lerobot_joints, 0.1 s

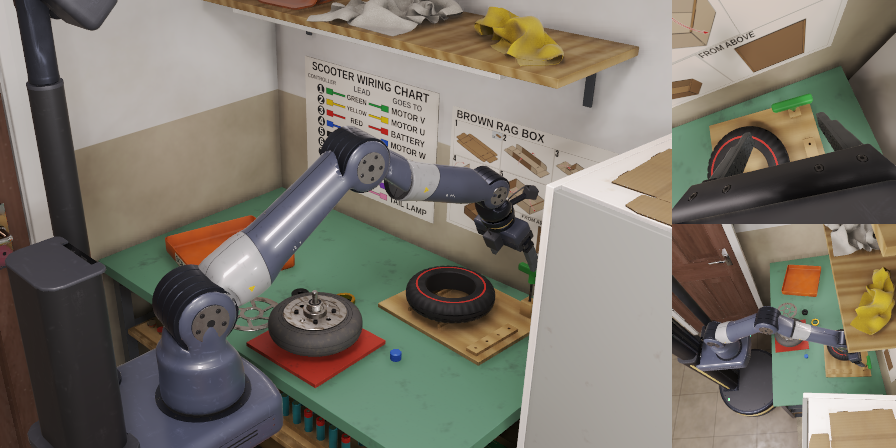R joints 11 64 44 6 43 -12, 783 -130 166, 49 -3 -87, -6 -100 0, 92. Torso joints 552. Base. Camera -595 -1011 1060, 62 64 -45, 72 -70 -1
{"j1.pos": 11.4, "j2.pos": 63.9, "j3.pos": 44.2, "j4.pos": 5.8, "j5.pos": 42.7, "j6.pos": -11.6, "grip.pos": 83, "t1.pos": 552.1, "forward.pos": 0.0, "left.pos": 0.0, "turn_left.pos": 0.0}

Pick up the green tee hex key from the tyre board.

{"j1.pos": 12.7, "j2.pos": 67.3, "j3.pos": 37.5, "j4.pos": 6.0, "j5.pos": 45.5, "j6.pos": -12.1, "grip.pos": 83, "t1.pos": 552.1, "forward.pos": 0.2, "left.pos": -0.1, "turn_left.pos": 0.0}
